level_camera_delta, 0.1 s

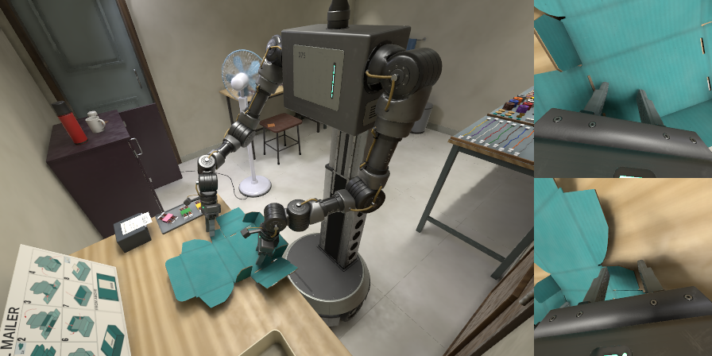R -299 756 667, -6 88 -48, -49 39 78, 50. L -92 767 547, -35 94 -1, -3 0 100, 50. Base. Camera 1584, -5 60 80, 100 8 0

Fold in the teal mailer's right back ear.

R499502498500500500500 L500506500500500500501 B500500500
